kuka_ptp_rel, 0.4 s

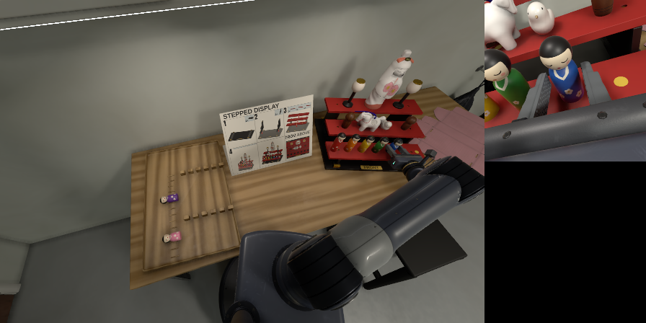R joints 55 87 45 100 57 49, 617 -470 110, 96 7 -26, 7 -100 0, 41. Torso joints 573. Base. Head 6 57. Camera 11 159 825, 54 6 -84, 10 -99 0

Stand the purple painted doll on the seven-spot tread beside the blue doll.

PTP_REL {A1 0.89, A2 -1.21, A3 2.18, A4 -0.05, A5 0.81, A6 -1.01}
GRIP(42.1)
